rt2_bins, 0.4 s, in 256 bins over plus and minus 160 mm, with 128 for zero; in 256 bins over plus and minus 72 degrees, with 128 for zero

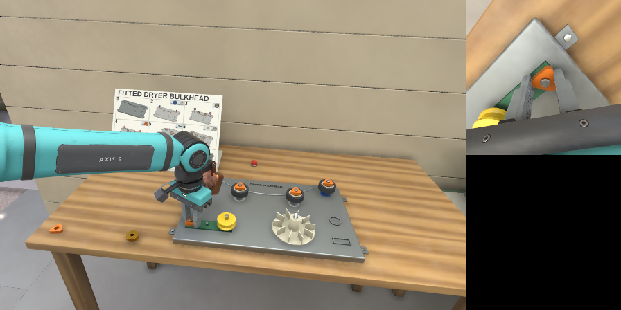R 510 -205 37, 0 -1 -100, 16 99 -1, 28. Camera 29 -547 595, 78 36 -50, 44 -90 4

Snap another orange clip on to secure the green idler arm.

0 128 128 132 129 128 128 160
